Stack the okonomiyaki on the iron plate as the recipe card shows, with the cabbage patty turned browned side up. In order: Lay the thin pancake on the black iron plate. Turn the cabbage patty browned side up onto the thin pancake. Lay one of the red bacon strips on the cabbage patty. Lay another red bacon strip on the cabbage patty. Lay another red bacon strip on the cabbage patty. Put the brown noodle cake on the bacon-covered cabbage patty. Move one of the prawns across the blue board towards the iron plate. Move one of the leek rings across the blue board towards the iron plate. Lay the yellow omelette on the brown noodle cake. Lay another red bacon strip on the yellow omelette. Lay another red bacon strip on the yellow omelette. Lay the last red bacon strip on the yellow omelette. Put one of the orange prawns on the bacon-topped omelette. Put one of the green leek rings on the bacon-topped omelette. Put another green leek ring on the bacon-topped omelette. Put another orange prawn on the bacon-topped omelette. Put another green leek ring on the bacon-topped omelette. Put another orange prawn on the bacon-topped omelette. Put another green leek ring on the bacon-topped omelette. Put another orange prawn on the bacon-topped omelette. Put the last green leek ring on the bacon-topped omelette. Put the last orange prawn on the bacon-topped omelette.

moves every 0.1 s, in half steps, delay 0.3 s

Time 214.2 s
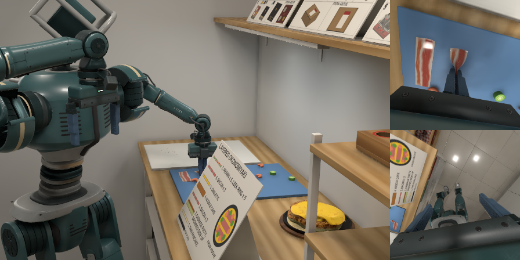C515 R443585537500600501439501421110e382542493 L507678732500600500598500519004e442585728

hold
hold
hold
hold
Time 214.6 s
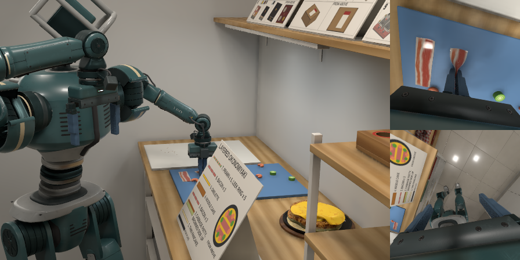C515 R443585537500600501439501421110e382542493 L507678732500600500598500519004e442585728

hold
hold
hold
hold
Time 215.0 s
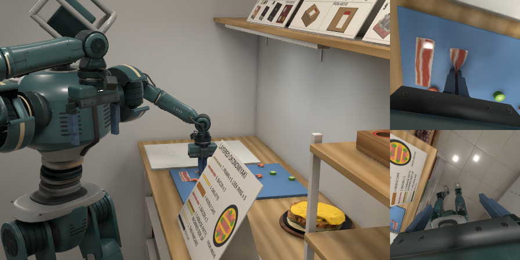C515 R443585537500600501439501421110e382542493 L507678732500600500598500519004e442585728

hold
hold
hold
hold
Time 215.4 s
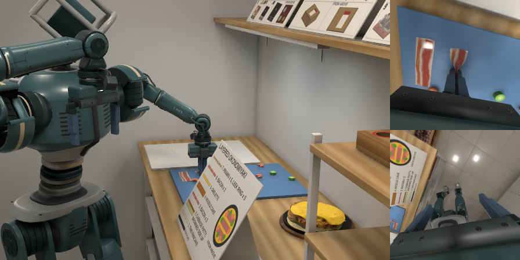C515 R443585537500600501439501421110e382542493 L507678732500600500598500519004e442585728

hold
hold
hold
hold
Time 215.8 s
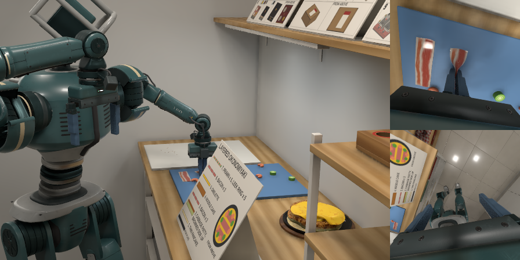C515 R443585537500600501439501421110e382542493 L507678732500600500598500519004e442585728

hold
hold
hold
hold
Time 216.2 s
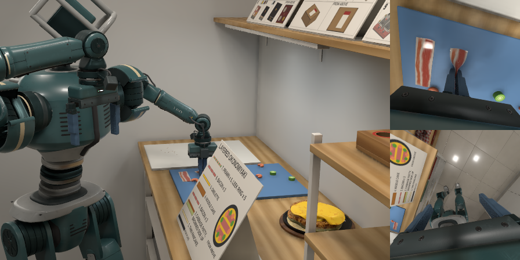C515 R443585537500600501439501421110e382542493 L507678732500600500598500519004e442585728

hold
hold
hold
hold
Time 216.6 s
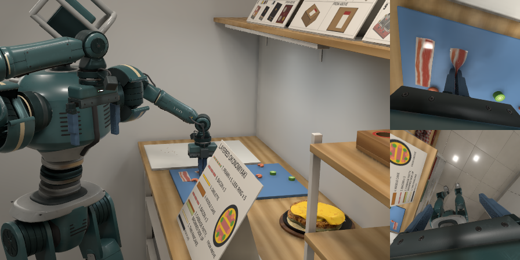C515 R443585537500600501439501421110e382542493 L507678732500600500598500519004e442585728

hold
hold
hold
hold
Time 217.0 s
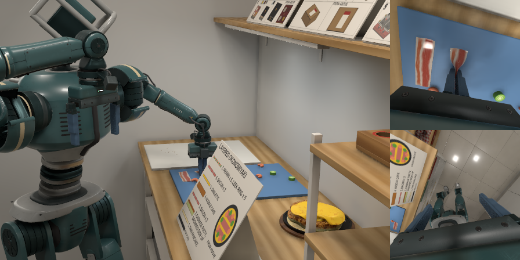C515 R443585537500600501439501421110e382542493 L507678732500600500598500519004e442585728

hold
hold
hold
hold
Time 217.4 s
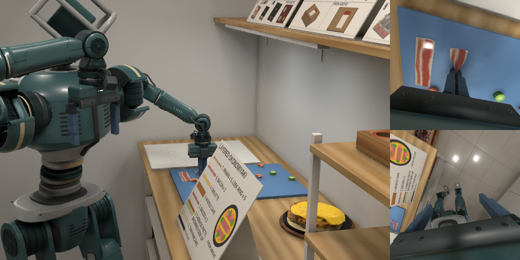C515 R443585537500600501439501421110e382542493 L507678732500600500598500519004e442585728

hold
hold
hold
hold
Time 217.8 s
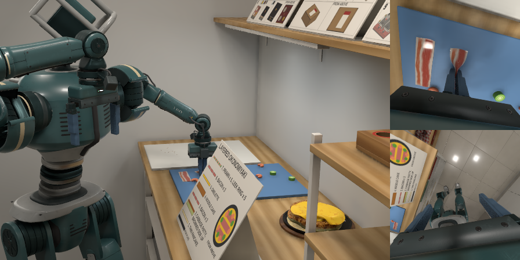C515 R443585537500600501439501421110e382542493 L507678732500600500598500519004e442585728

hold
L500478500
L500450500
L500432500e479472500
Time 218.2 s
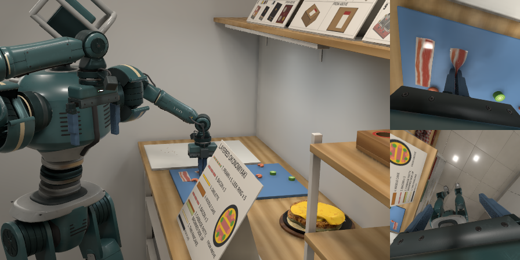C515 R443585537500600501439501421110e382542493 L507678732500600500598500519004e442585728

L506428493e484478499
L529438473501498498500e504484501
L554454449499500496500e532492503
L575476428498500493500e558504502
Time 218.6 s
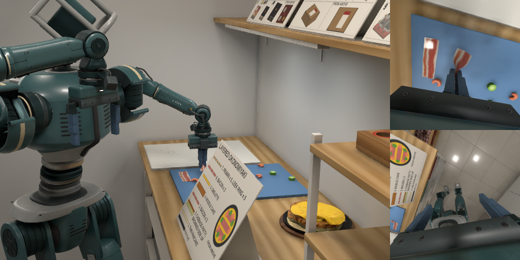C515 R443585537500600501439501421110e382543493 L507665731501600500598499519004e438580728

L587492414498500491500e573508500
L593500408498500491500e585512495
L593502408498500491500e591516488
L591502407498500491500e592508483
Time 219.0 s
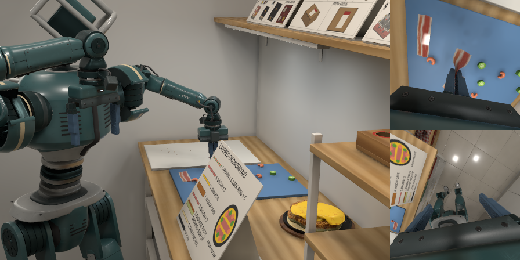C515 R443585537500600501439501421110e382542493 L523658716505600499598495520004e449579729

L589500407499500489500e594504475
L587500406497500489500e592502468
L586498404496500491500e593502460
L586498404498500491500
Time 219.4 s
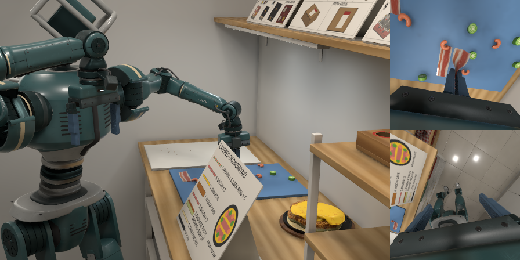C515 R443585537500600501439501421110e382542493 L543659696512599498597489520004e470581725

L584500403498500491500
L582502401498500491500
L580500400499500489500
L580500402499500489500
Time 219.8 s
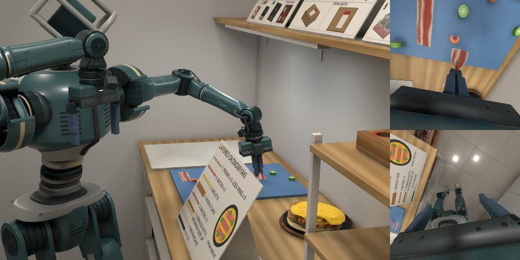C515 R443585537500600501439501421110e382542493 L562658675518598497596483520004e492581714

L582498403498500491500
L582498401498500491500
L582500401499500489500e558502398
L580500402499502489500
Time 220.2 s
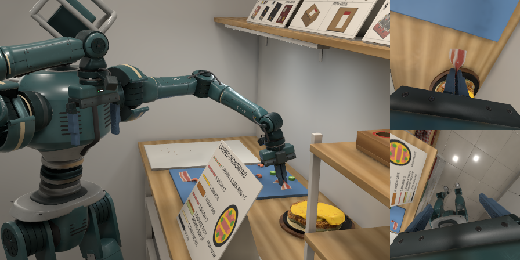C515 R443585537500600501439501421110e382542493 L580658653524597496595477521004e509580696

L579500406498502491500
L563514426498500493500
L544526448498500493500
L524530476
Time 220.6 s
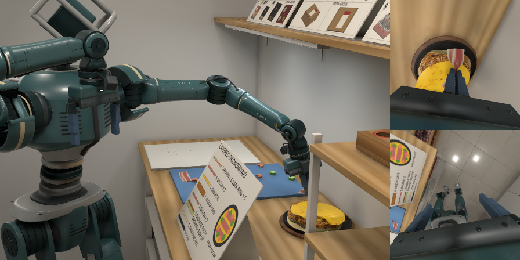C515 R443585537500600501439501421110e382542493 L598658631530595495594471520004e521582672

L507526496501500498517
hold
L501500502500500500537
L499494502
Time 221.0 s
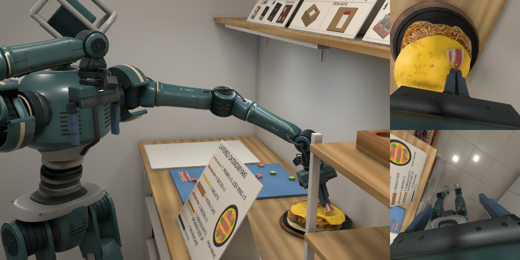C515 R443585537500600501439501421110e382542493 L604664624533594494593469521005e523588659

L500492500
hold
hold
hold
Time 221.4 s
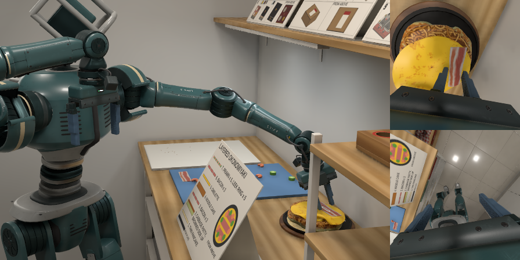C515 R443585537500600501439501421110e382542493 L604663624533594494593469521041e523588660

hold
hold
hold
hold
